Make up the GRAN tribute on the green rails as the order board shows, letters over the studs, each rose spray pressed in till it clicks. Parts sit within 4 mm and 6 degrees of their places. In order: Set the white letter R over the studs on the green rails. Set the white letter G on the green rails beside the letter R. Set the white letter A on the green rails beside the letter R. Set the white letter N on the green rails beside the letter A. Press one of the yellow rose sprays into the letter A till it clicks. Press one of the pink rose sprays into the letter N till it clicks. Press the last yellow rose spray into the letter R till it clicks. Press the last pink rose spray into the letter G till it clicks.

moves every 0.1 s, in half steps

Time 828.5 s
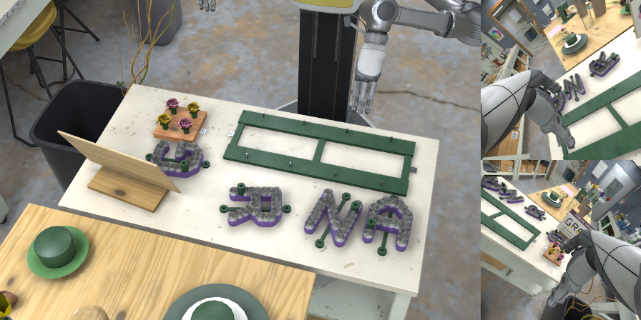C550 R465783659500600500472500404104t509490633i525612635m507613635r489613631e415746748 L568798556500600500528500596104t509510633i525388635m507387635r489387631e656780605

R502498504 L502498502
R502494504 L502494502
R502484502e502480500 L502484502e498488498
R500470502e502464500 L502470502e498472500
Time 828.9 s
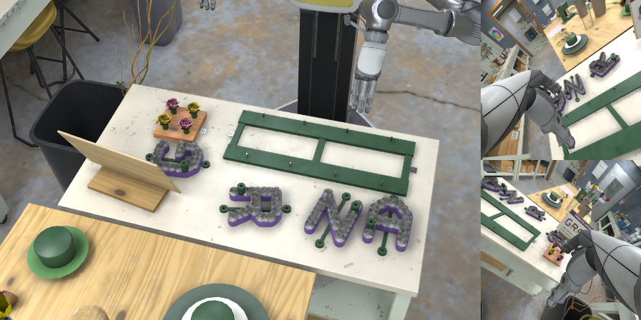C550 R465780658500600500472500404104t509490633i525612635m507613635r489613631e415745748 L568796556500600500528500596104t509510633i525388635m507387635r489387631e655779605

R500456504e502450502 L502456502e498458500
R502446504e504444502 L502446504e498452498
R502440504e506440502 L502440504e496448498
R502444502e506442502 L502444502e496450498
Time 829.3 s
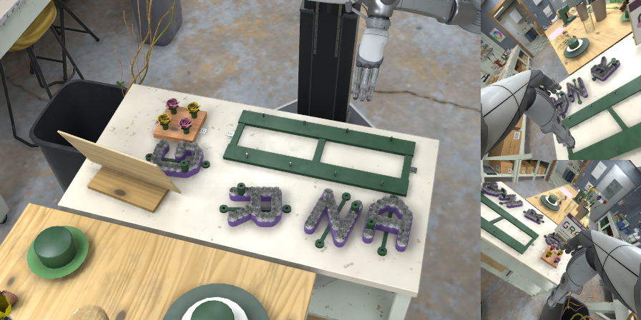C550 R465769659500600500472500404104t509490633i525612635m507613635r489613631e416735748 L568785556500600500528500596104t509510633i525388635m507387635r489387631e655768605

R502452502e504448502 L502452500e498456498
R502458502e502452500 L502456502e498460498
R502456502e502452500 L502454502e498458500
R500458504e502454500 L502458502e498460500
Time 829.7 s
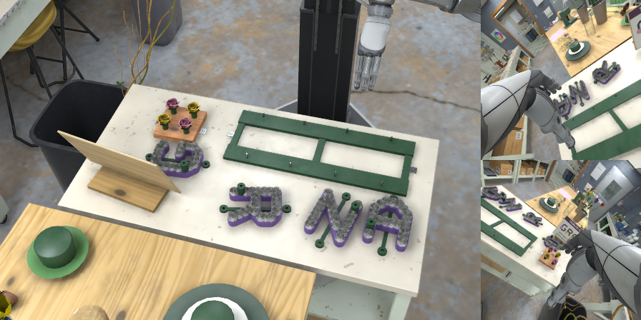C550 R465760658500600500472500404104t509490633i525612635m507613635r489613631e416726748 L568775556500600500528500596104t509510633i525388635m507387635r489387631e655759605

R502456504e502452502 L502456502e498460500
R502456504e502452500 L502458502e498460498
R502458504e502452500 L502458502e498460500
R502468502e500458500 L502468502e500464500
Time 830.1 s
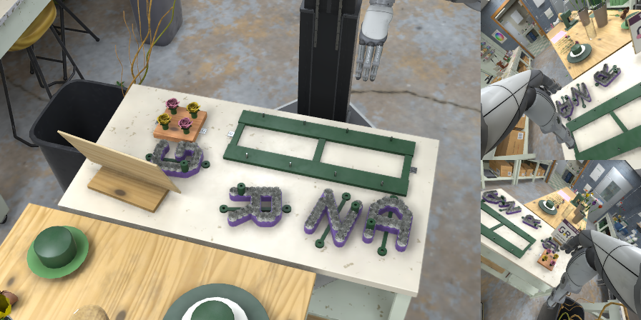C550 R465751659500600500472500404104t509490633i525612635m507613635r489613631e416717748 L568767556500600500528500596104t509510633i525388635m507387635r489387631e655750605

R502480502e500470500 L502480504e500478500
Re500486500
L502498502
hold
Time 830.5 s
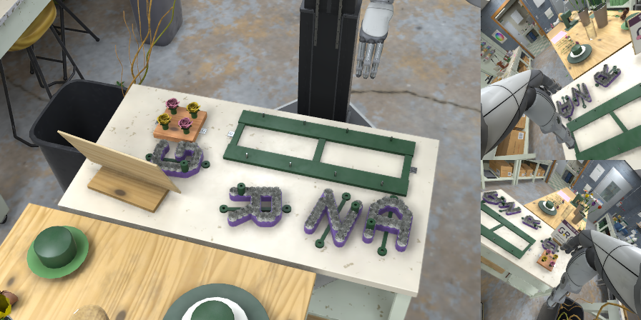C550 R465750658500600500473500404104t509490633i525612635m507613635r489613631e415714748 L568766556500600500528500596104t509510633i525388635m507387635r489387631e656747605

hold
R502498504
B503499499
B511497494
B523493488
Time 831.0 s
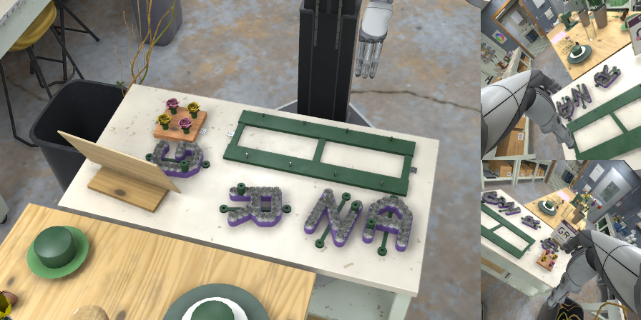C550 R465750659500600500472500404104t509490633i525612635m507613635r489613631e414714747 L567765555500600500528500596104t509510633i525388635m507387635r489387631e654747603

B534490483
B542487479
B547486476
B547485476
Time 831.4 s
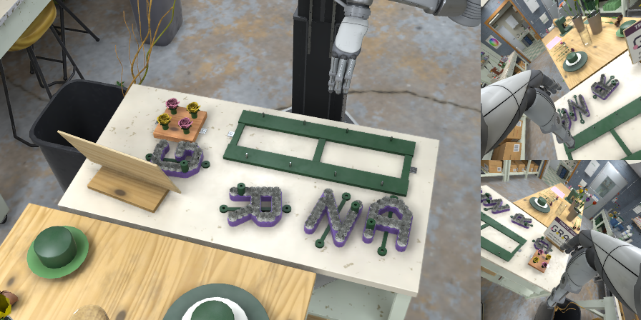C550 R450750649500600500466500406104t509490633i525612635m507613635r489613631e407713742 L547766539500600500534500594104t509510633i525388635m507387635r489387631e637747584

B543487478
B536489482
B527492486
B515495492
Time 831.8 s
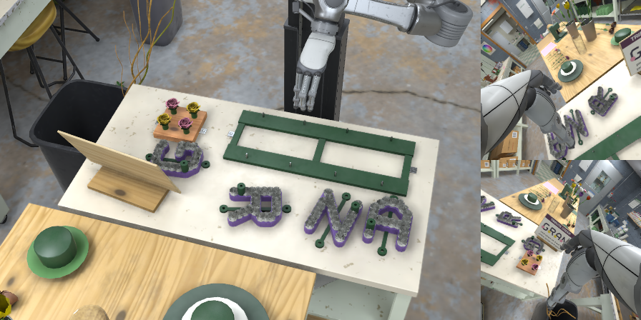C550 R436751642500600500461500408104t509490633i525612635m507613635r489613631e398715737 L527766527500600500539500592104t509510633i525388635m507387635r489387631e620747567

hold
hold
hold
hold
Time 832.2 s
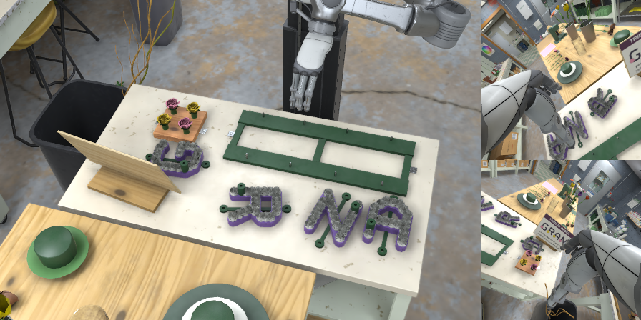C550 R437750643500600500461500408104t509490633i525612635m507613635r489613631e397714737 L526765528500600500539500592104t509510633i525388635m507387635r489387631e619747566

hold
hold
hold
hold
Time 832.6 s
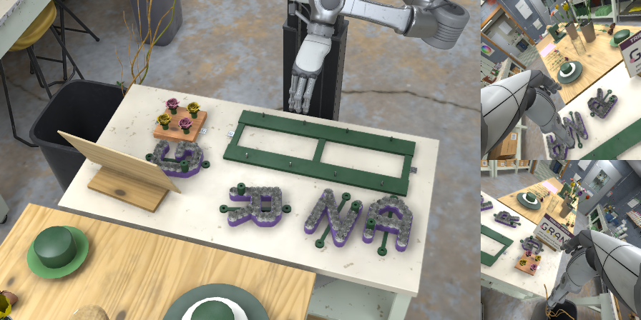C550 R435750641500600500461500408104t509490633i525612635m507613635r489613631e398714737 L525766526500600500539500592104t509510633i525388635m507387635r489387631e618747565

hold
L504498504
Lr500509501
Lr499540495
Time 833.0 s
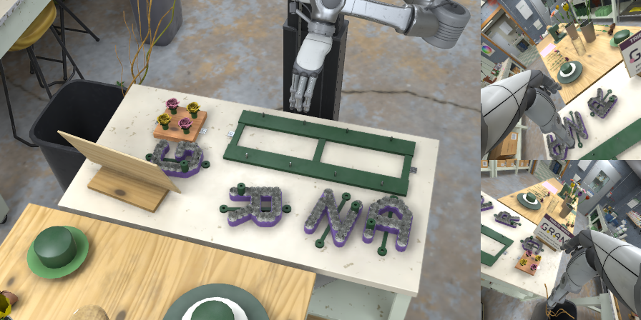C550 R436750642500600500461500408104t509490633i525612635m507613635r489613631e397714737 L526765527500600500539500592104t509510633i525388635m507387635r489389632e618747565

Li501500500r500566467
Lr500555446
Lr502526452
Lr501503474
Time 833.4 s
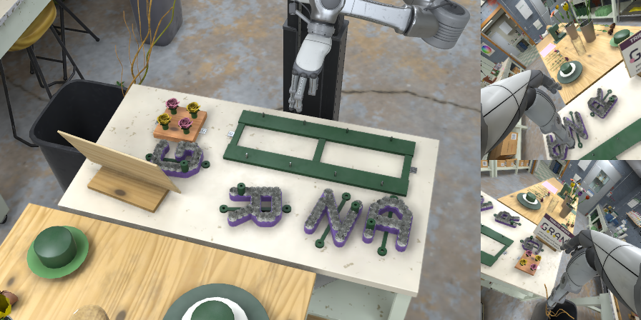C550 R436750642500600500461500408104t509490633i525612635m507613635r489613631e397714737 L526766527500600500539500592104t509510633i526388635m507387635r489457582e618747565

Lr501500491
Lr500500495
L500508498t501495501i500504501m500503500
L494522492500496500500t501491501i500508501m500507500
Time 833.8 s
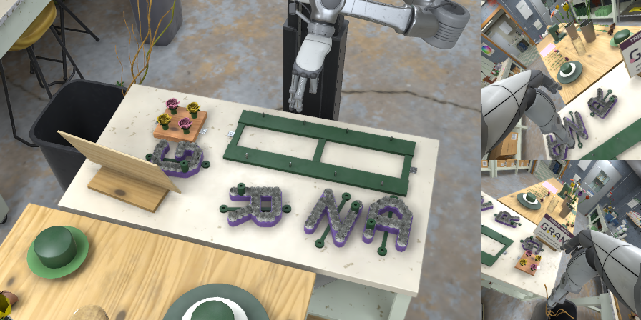C550 R436750642500600500461500408104t509490633i525612635m507613635r489613631e397714737 L525766527500600500539500592104t509509633i526389635m507388635r489457571e618747565

L488542484500494500500t502489500i500510500m500510500
L481560478500492500500t502490500i500510500m500511500
L475580471500490500500t502491500i500509500m500511500
L471598465498486500500t502491500i500510500m500511500
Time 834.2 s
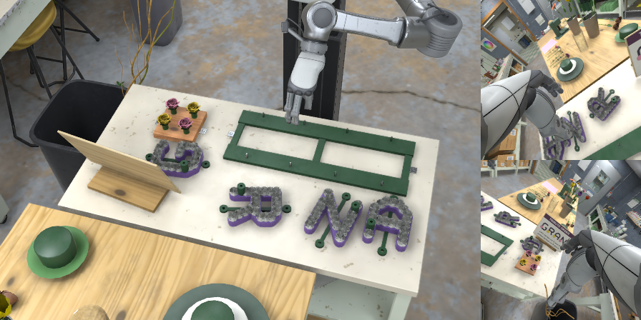C550 R436750642500600500461500408104t509490633i525612635m507613635r489613631e397714737 L521778522501600501534499594077t511495634i526402636m506401635r489457571e614754564

L467606461498486502500t502490500i500510500m500510500
L465612461498486502500t502489500i500510500m500510500
L467612459498484500500t502490500i500510500m500511500e450556499
L467612459498484500500t500497500i500501500m500502500
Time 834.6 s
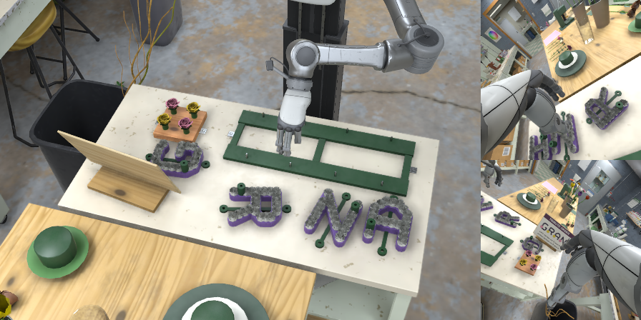C550 R436750642500600500461500408104t509490633i525612635m507613635r489613631e397714737 L514802513500600501523499597051t513483634i526415636m506415635r489457571e605767564

L465610459498486502500t501484498i499508499m500508498r500499498
L465614459498486502500t500501500i500503500m500502500r500500501
R502498502 L465612459498484502500t499500500i500502500m500501500r500500501
L467610461496484500500i500499500m500499501e428550514
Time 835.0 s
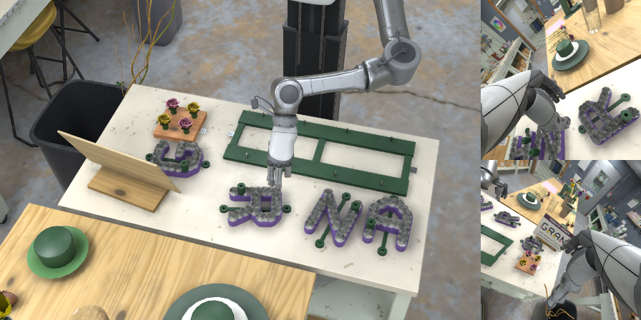C550 R436750642500600500461500408104t509490633i525612635m507613635r489613631e397714737 L506825504500600501513499599043t514478634i525420636m506419635r489457571e592779565

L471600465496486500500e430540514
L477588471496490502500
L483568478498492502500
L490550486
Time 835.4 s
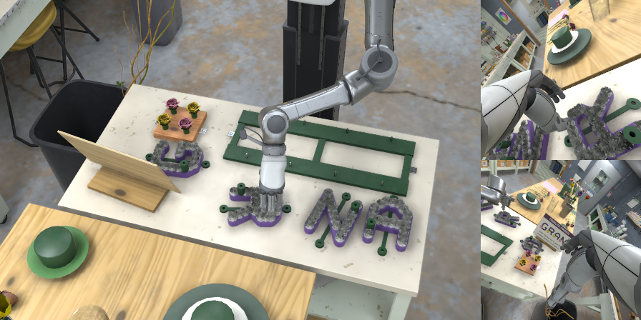C550 R436750642500600500461500408104t509490633i525612635m507613635r489613631e397714737 L501844498500600501505499600044t514479634i525419635m506419635r489456572e580786568

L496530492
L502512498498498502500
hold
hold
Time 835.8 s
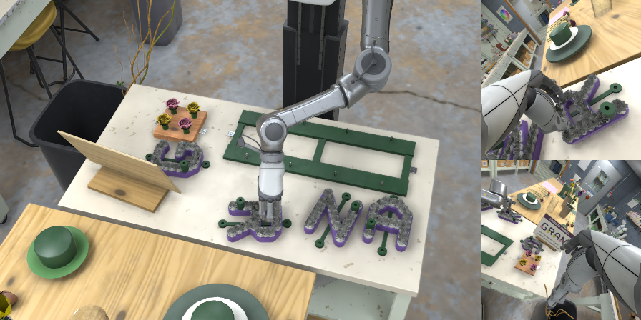C550 R436750642500600500461500408104t509490633i525612635m507613635r489613631e397714737 L500848496500600500504500600044t514479634i525419635m506419635r489456572e577788570

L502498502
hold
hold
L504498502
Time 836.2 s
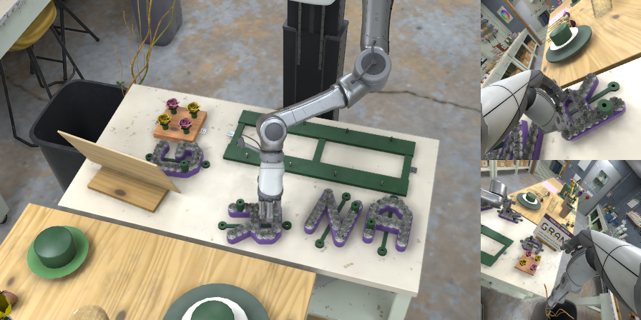C550 R436750642500600500461500408104t509490633i525612635m507613635r489613631e397714737 L500848496500600500504500600044t514479634i525419635m506419635r489456572e577789570

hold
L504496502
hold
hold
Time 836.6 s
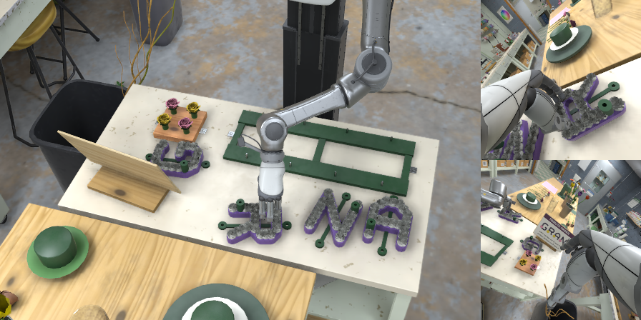C550 R436750642500600500461500408104t509490633i525612635m507613635r489613631e397714737 L500848496499600500504500600044t514479634i525419635m506419635r489456572e578788570

L502498486
L501498468
L499498450
L499500442500500498500
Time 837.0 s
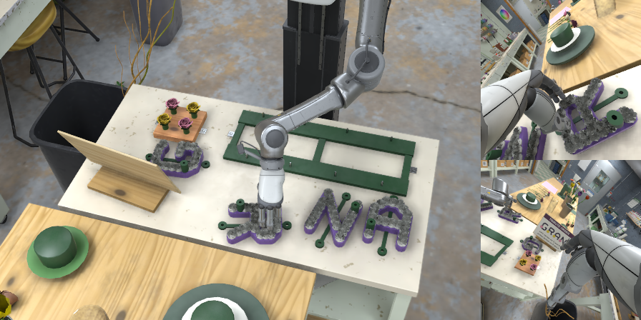C550 R436750642500600500461500408104t509490633i525612635m507613635r489613631e397714737 L499848489500600501504499600044t514479634i525419635m506419635r489456572e573787570

L499498448
L499498462498498500500
L501496480
hold
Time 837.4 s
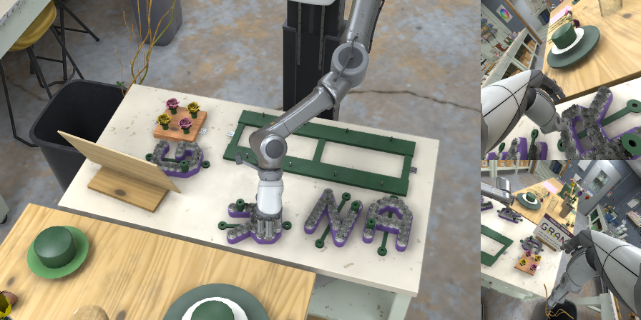C550 R435750642500600500461500408104t509490633i525612635m507613635r489613631e397714737 L499848481500600500503500600044t514479634i525419635m506419635r489456572e562784571

hold
L504498502
hold
hold
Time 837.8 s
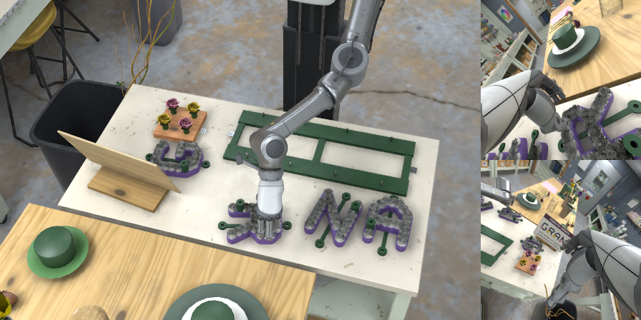C550 R436750642500600500461500408104t509490633i525612635m507613635r489613631e398714737 L499848481500600500503500600044t514479634i525419635m506419635r489456572e561784571

hold
hold
L506496504
hold
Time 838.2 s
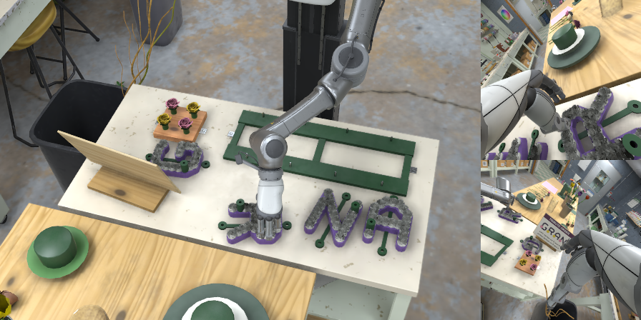C550 R436750642500600500461500408104t509490633i525612635m507613635r489613631e397714737 L499848481500600500503500600044t514479634i525419635m506419635r489456572e562784571

hold
L504498504
hold
hold
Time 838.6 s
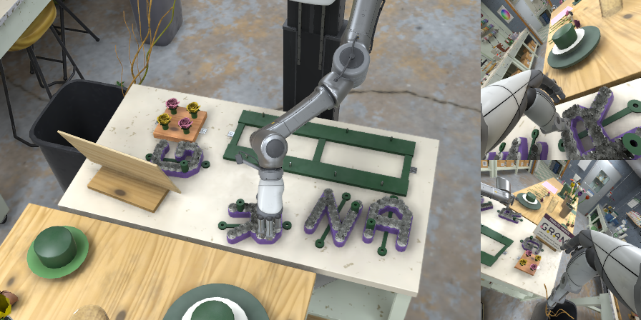C550 R436750642500600500461500408104t509490633i525612635m507613635r489613631e397714737 L499848481500600500503500600044t514479634i525419635m506419635r489456572e562784571

L504512502
L504528502
L502540502500502500500
L502542502
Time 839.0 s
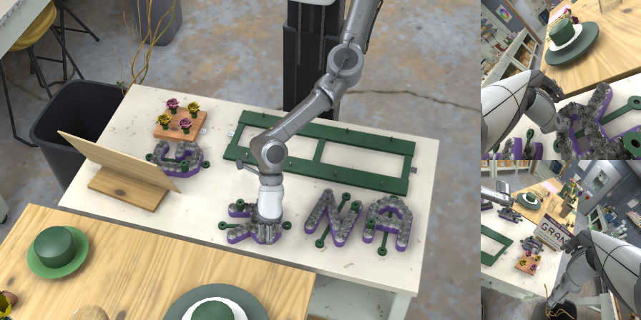C550 R436750642500600500461500408104t509490633i525612635m507613635r489613631e397714737 L499855481500600500504500600044t514479634i525419635m506419635r489456572e559786573

L504536504
L504528506
L504514504
hold
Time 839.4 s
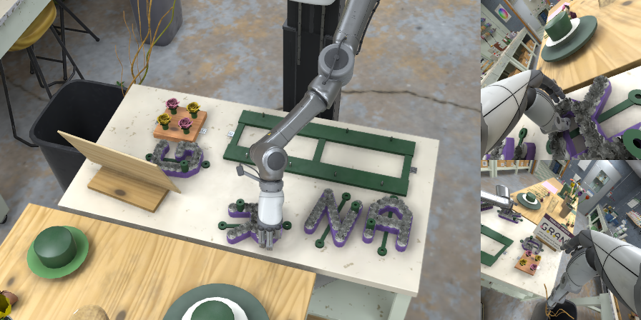C550 R436750642500600500461500408104t509490633i525612635m507613635r489613631e398714737 L499860481500600500504500600044t514479634i525419635m506419635r489456572e553788576

hold
L504496506
hold
hold
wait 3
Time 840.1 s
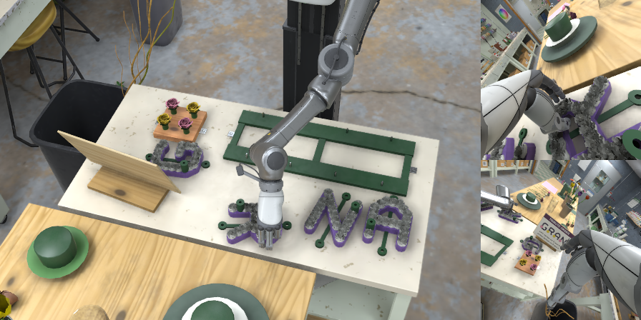C550 R436750642500600500461500408104t509490633i525612635m507613635r489613631e398714737 L499860481500600500504500600044t514479634i525419635m506419635r489456572e553788576

L506496506
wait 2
L504498506
hold
Lt501497500i500503500m500503500
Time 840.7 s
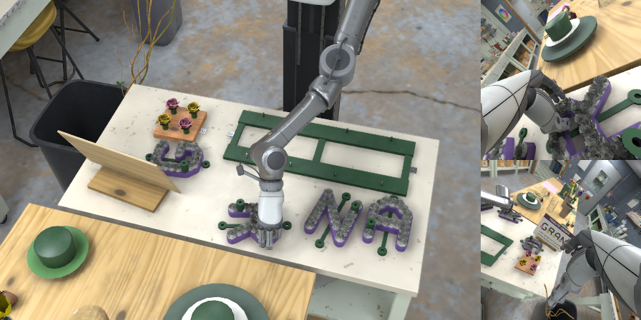C550 R436750642500600500461500408104t509490633i525612635m507613635r489613631e398714737 L499860481500600500504500600044t514479634i525419635m506419635r489456572e554788576

Lt501493500i500507500m500507500
Lt502490500i500510500m500510500
Lt502490500i500510500m500511500
Lt500496499i500501499m500501499r500500499
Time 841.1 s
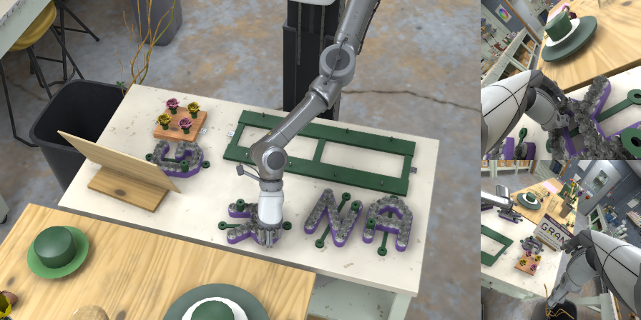C550 R436750642500600500461500408104t509490633i525612635m507613635r489613631e398714737 L499860481500600500504500600029t515472634i525427636m506427636r489456572e554788576

Lt501485496i499505498m500505497r500500497
Lt502473490i499510496m500509494
Lt502473490i499513496m500512495r500500497
L504486504t501480494i499512497m500511496r500500497
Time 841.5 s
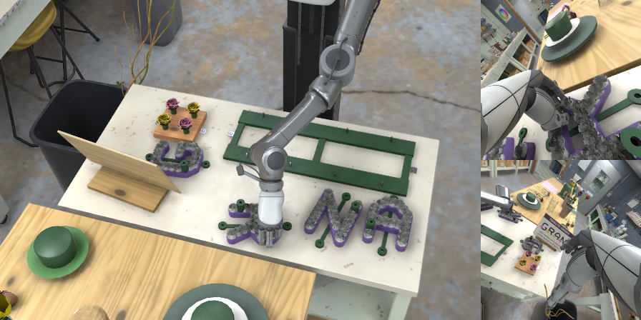C550 R436750642500600500461500408104t509490633i525612635m507613635r489613631e398714737 L499860481500600500504500600026t515469633i526427635m507427634r489456568e554788576

L504472506t501482495m499511497r500500497
L508454512500504500500t501482495r500500497e549484475
L517438522500514502500t501481494i498510497m499510497r500499497e585482464
L531436539502528502500t502476492i498511497m500510497r500499497e619484465
